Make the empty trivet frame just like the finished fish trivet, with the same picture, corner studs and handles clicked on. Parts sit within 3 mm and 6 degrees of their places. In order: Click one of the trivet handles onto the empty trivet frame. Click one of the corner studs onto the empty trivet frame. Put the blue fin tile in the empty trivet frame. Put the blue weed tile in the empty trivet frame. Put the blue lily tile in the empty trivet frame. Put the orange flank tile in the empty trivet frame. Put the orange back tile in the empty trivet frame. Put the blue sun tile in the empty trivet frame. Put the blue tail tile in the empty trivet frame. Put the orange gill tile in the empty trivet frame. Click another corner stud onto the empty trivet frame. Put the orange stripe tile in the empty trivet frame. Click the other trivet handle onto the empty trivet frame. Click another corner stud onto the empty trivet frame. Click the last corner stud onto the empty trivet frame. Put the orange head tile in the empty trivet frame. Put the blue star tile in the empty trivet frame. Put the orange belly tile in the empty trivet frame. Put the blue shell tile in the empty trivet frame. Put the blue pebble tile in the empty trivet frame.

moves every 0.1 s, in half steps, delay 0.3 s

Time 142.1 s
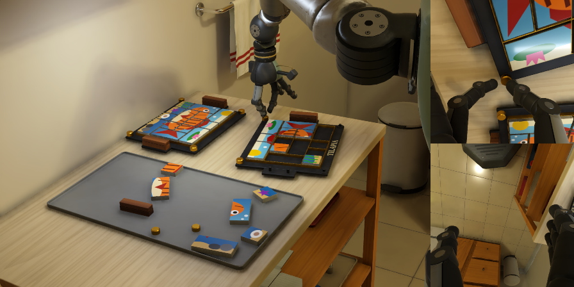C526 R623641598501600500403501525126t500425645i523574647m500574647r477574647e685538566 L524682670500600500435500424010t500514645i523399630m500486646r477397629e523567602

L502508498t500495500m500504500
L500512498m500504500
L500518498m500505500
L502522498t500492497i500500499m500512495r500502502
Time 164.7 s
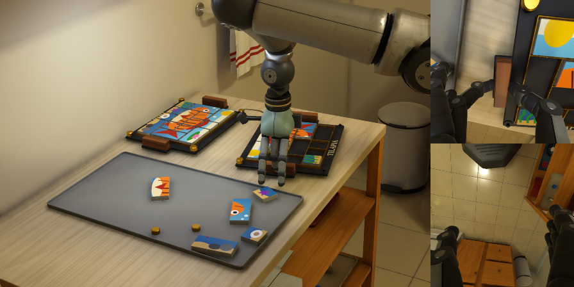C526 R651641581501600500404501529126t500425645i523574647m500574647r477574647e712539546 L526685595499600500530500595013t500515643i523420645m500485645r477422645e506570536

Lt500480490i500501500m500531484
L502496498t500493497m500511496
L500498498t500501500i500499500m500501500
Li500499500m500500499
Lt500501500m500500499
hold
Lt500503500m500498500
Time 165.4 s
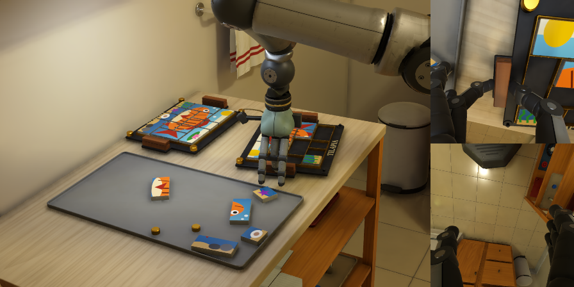C526 R652641580501600500404501529126t500425645i523574647m500574647r477574647e713538546 L526684595499600500530500595017t500517644i523420644m500483646r477422645e506570536

Lt500503500m500498500
L503494496m500498500
L503482496t500502500i500496498r500495498
L499468496t500503501i500488493m500498501r500486492
L494464489i500487492r500482489
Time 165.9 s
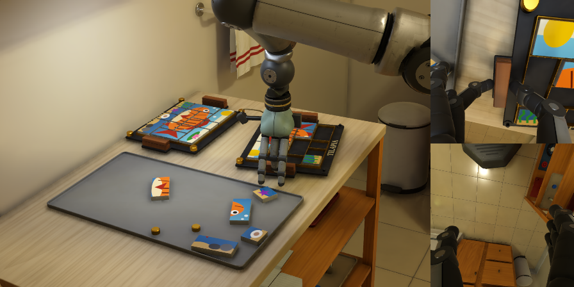C526 R652641580501600500404501529126t500425645i523574647m500574647r477574647e713538546 L526684595499600500530500595022t500520644i523420645m500481645r477422645e506570536

L486466479500498500500t500503501i500488492m500498501r500484489
L469480459500496500500i500490492r500488492
L451492439500496500500i500491492r500492494
L436498420500496500500i500493494
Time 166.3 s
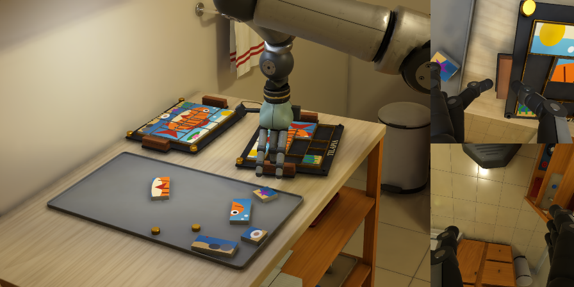C526 R652641580501600500404501529126t500425645i523574647m500574647r477574647e713538546 L525678594499600500530500595026t500522645i523409638m500479646r477408637e507566534

L422498409500494500500r500498498
L419500405500492498500
L419500403500492498500r500499499e511472445
L419498403500494500500r500497497e510478449
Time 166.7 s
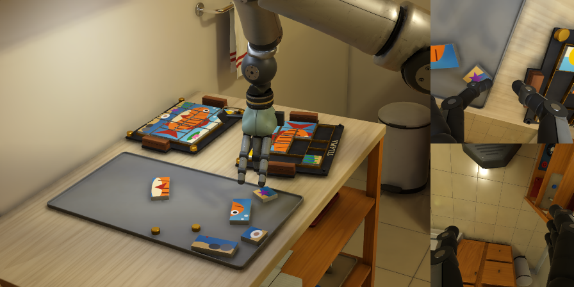C526 R652641580501600500404501529126t500425645i523574647m500574647r477574647e713538546 L510677577499600500526500597028t500524645i523398630m500478646r477398630e510552521

L419498403500494500500
L426500412500492500500
L432500421500492500500
L449504437500494500500
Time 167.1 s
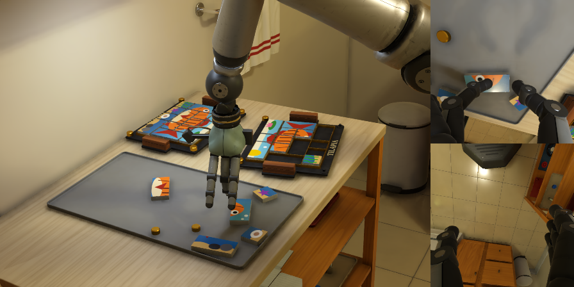C526 R652641580501600500404501529126t500425645i523574647m500574647r477574647e713538546 L494677559500600500522500598028t500524645i523398629m500478646r477400631e512547512

L462508454500496500500
L477512471
L487512481500498500500
L496506491
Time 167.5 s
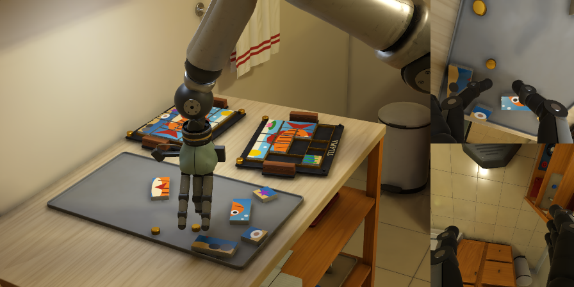C526 R652641580501600500404501529126t500425645i523574647m500574647r477574647e713538546 L479678542500600500517500599028t500524645i523398629m500478646r477400631e513546506

hold
L502498498500500502500
hold
hold
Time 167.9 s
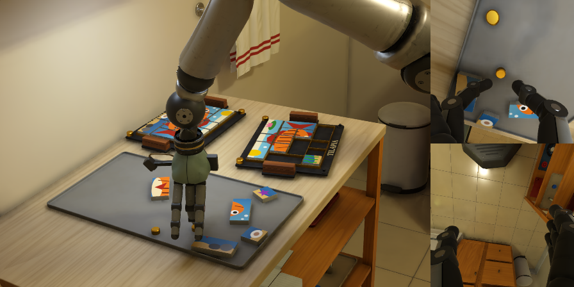C526 R652641580501600500404501529126t500425645i523574647m500574647r477574647e713538546 L477680540500600500516500599028t500524645i523398629m500478646r477400631e513547506

L499518496
L497536495
L497534495
L498522498
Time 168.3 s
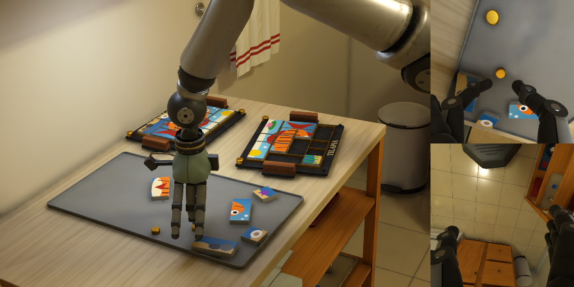C526 R652641580501600500404501529126t500425645i523574647m500574647r477574647e713538546 L477680540499600500516500599028t500524645i523398629m500478646r477400631e513547506

L501512496
Le494512497
L500506498
Lt500501500
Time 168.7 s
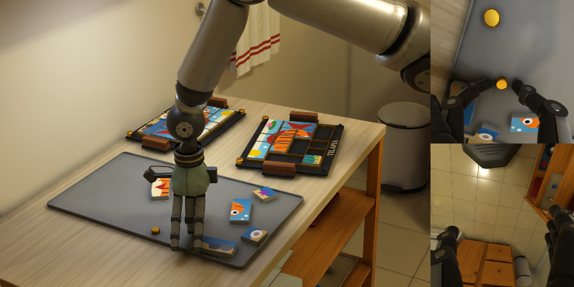C526 R652641580501600500404501529126t500425645i523574647m500574647r477574647e713538546 L477687540500600500516500599028t500523645i523398629m500478646r477400631e510552508

hold
Lm500499501
L500504498t500499501m500500501r500498498
L500500498t500496501m500504501
L500496498t500492500m500508500
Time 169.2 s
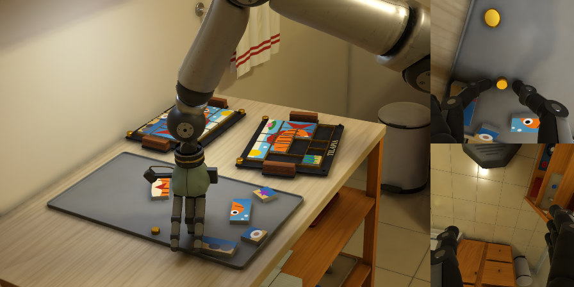C526 R652641580501600500404501529126t500425645i523574647m500574647r477574647e712539546 L477687540499600500516500599028t500524644i523398629m500478646r477400631e510552507

Lt500489500m500511500
L500498498t500496499i500501501m500506498r500498498
Lt500495498i500505504m500506497r500501501
Lt500494498i500506505m500508497r500503502
Li500506505m500507498r500503503
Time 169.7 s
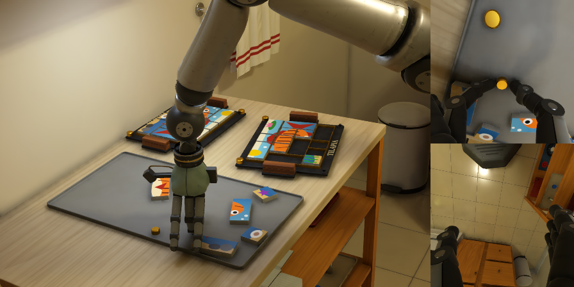C526 R651641580501600500404501529126t500425645i523574647m500574647r477574647e712539546 L476686540500600500516500599017t500519645i523398629m500484647r477400632e510552507

Li500506505r500503502
Li500507505r500505504
Li500507505
hold
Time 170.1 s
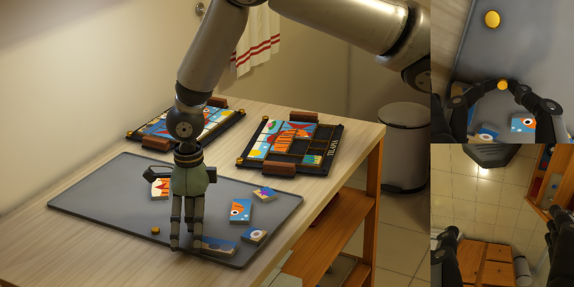C526 R652641580501600500404501529126t500425645i523574647m500574647r477574647e713538546 L476686540500600500516500599014t500517645i523403634m500485646r477404635e510552507

Li500504503r500500499
hold
Le502494519
Li500499499r500505503e505488536
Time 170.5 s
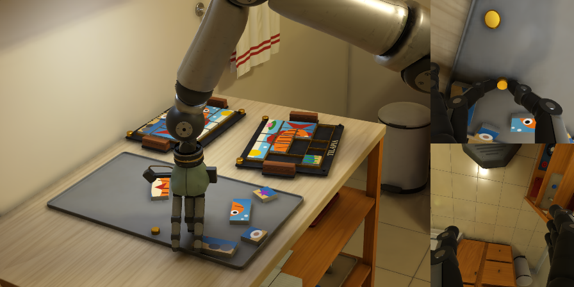C526 R652641580501600500404501529126t500425645i523574647m500574647r477574647e713538546 L476686540500600500516500599014t500517645i523410639m500485646r477408638e510552507

Le506486542
Le506488542
L501498496i500501500e508490542
Le508492542
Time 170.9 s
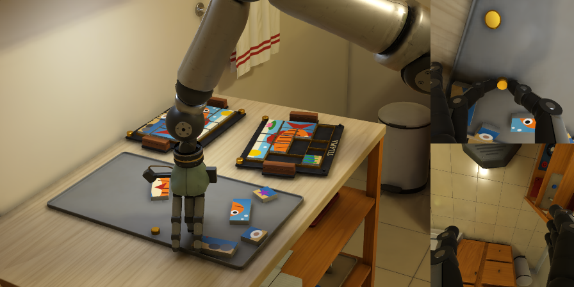C526 R652641580501600500404501529126t500425645i523574647m500574647r477574647e713538546 L476686540500600500516500599014t500517645i523412640m500485646r477410638e511549513

Le508494542
L500490498e510492534
L501476496
L504464501500498500500
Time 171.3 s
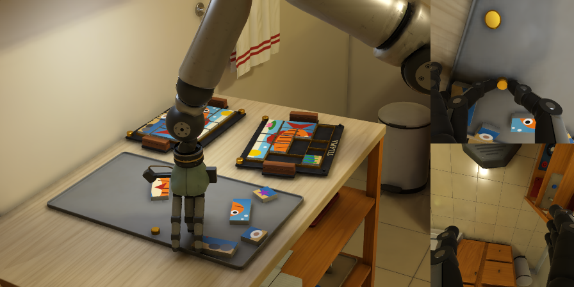C526 R652641580501600500404501529126t500425645i523574647m500574647r477574647e713538546 L476686540500600500516500599014t500517645i523413640m500485646r477413640e513547522

L511456508
L522460521500496500500
L537478538500494500500
L554492559500490500500
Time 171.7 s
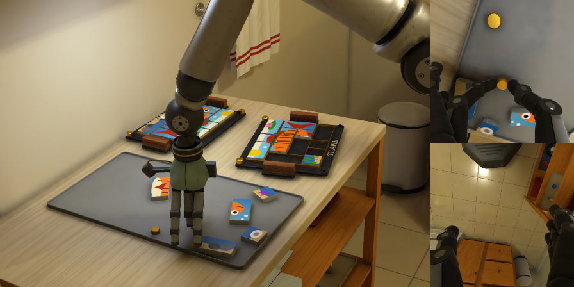C526 R652641580501600500404501529126t500425645i523574647m500574647r477574647e713539546 L477682540500600500515500599014t500517645i523413640m500485646r477413641e515543523

L566498578500488500500
L573498586500486500500
L577496586500486500500
L578496589500486500500
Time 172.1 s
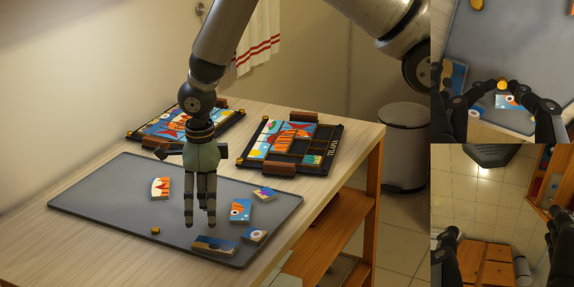C526 R652641580501600500404501529126t500425645i523574647m500574647r477574647e712539546 L486677551500600500509500600014t500517645i523413640m500485646r477413641e519539525

L577496586500486500500
L578496589500486500500
L578496591500486500500
L576498590500486500500
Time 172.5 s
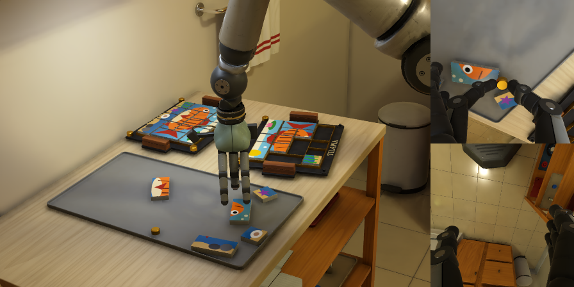C526 R652641580501600500404501529126t500425645i523574647m500574647r477574647e712539546 L501677569500600500500500600014t500517645i523413640m500485646r477413641e519540530

L578496591502486500500
L578496589502488500500
L578496589502488500500
L578496591502486500500e521538578
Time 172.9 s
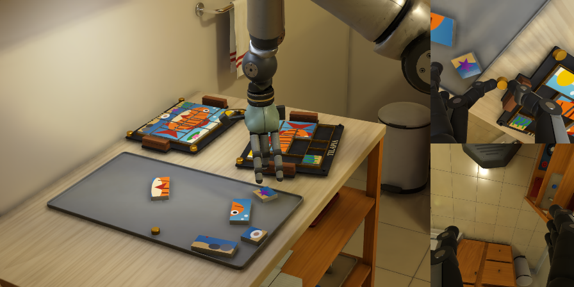C526 R652641580501600500404501529126t500425645i523574647m500574647r477574647e712538546 L520677591500600500487500599014t500517645i523413640m500485646r477413641e518548542

L578494593502486500500
L580494591500486500500
L582494592500486498500
L582496590502486498500
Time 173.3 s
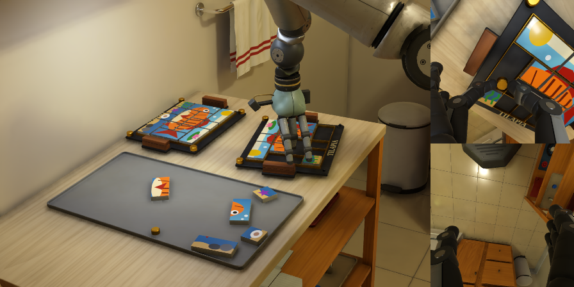C526 R652641580501600500404501529126t500425645i523574647m500574647r477574647e713538546 L537677611500600500477500597014t500517645i523413640m500485646r477413641e522556557

L580496591502486498500
L575496584502486500500
L572496579502486500500
L561500565502488498500
